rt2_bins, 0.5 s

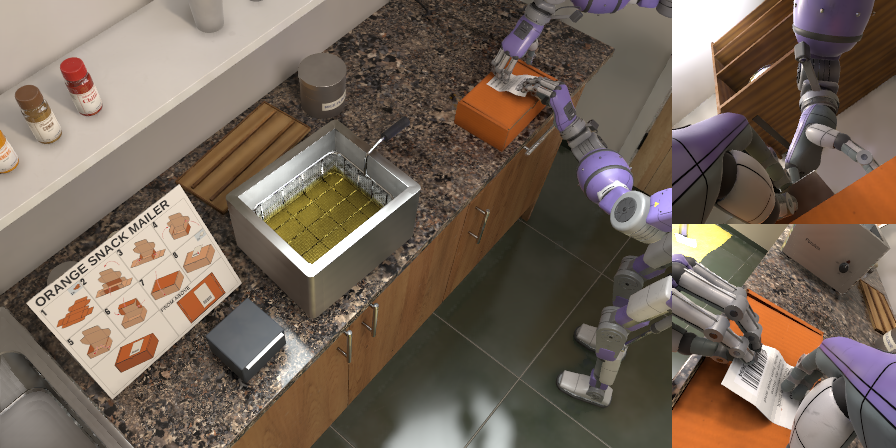R 566 -163 1011, -5 -12 -99, 39 91 -13, 73, tips 15 3 124, 20 91 125, 4 90 125, -13 92 121. L 515 -110 1023, 97 -21 -12, -12 2 -99, 0, tips 14 -42 123, 19 -52 125, 4 -53 125, -12 -49 121. Base. Camera 350 1197 2234, 27 -48 -83, -88 -48 -1

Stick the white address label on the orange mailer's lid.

0 128 128 128 128 128 128 61 128 128 128 129 127 128 128 128 128 128 128 128 128 128 129 129 127 128 249 127 139 132 127 116 132 128 121 130 128 125 128 128 128 128
